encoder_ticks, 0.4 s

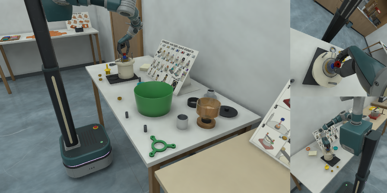R joints 77 28 -109 85 118 -77 -114, 413 -52 935, -1 0 -100, -95 31 1, 17, tips 14 30 125, 24 61 126, 6 62 125, -10 43 56, -22 42 51. Torso joints 843. Base. Camera -42 -1395 1333, 36 80 -48, 90 -43 -4
2928,2369,810,3016,3389,1175,754,17,14,30,125,24,61,126,6,62,125,-10,43,56,-22,42,51,843,0,0,2048

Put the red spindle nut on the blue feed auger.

2914,2519,810,3156,3363,1487,1150,2,16,52,118,21,49,122,6,51,120,-11,42,56,-22,42,51,844,0,0,2048
